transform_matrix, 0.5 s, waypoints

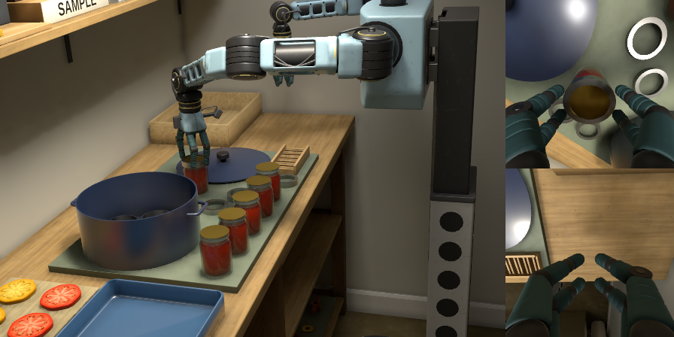R 449 -395 209, 0 0 -100, -1 -100 0, 13, tips 19 -14 131, 19 14 131, -19 14 131, -19 -14 131. L 576 100 122, 2 1 -100, -69 72 -1, 64, tips 19 40 131, 19 -40 131, -19 -40 131, -19 40 131. Base. Camera -148 1719 777, 30 -88 -37, -95 -30 -6
right matrix: 1.000 -0.005 0.000 0.449 -0.005 -1.000 0.000 -0.395 0.000 0.000 -1.000 0.209; gripper: 0.013; thumb: 0.019 -0.014 0.131; index: 0.019 0.014 0.131; middle: -0.019 0.014 0.131; ring: -0.019 -0.014 0.131
left matrix: -0.720 -0.694 0.019 0.576 -0.694 0.720 0.007 0.100 -0.018 -0.008 -1.000 0.122; gripper: 0.064; thumb: 0.019 0.040 0.131; index: 0.019 -0.040 0.131; middle: -0.019 -0.040 0.131; ring: -0.019 0.040 0.131
base: 0.000 0.000 0.000

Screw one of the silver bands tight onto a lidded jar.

right matrix: 1.000 -0.005 0.007 0.449 -0.005 -1.000 0.004 -0.395 0.007 -0.004 -1.000 0.209; gripper: 0.012; middle: -0.019 0.013 0.131
left matrix: -0.462 -0.887 0.014 0.575 -0.887 0.462 0.013 0.100 -0.018 -0.006 -1.000 0.116; index: 0.019 -0.041 0.131; middle: -0.019 -0.041 0.131
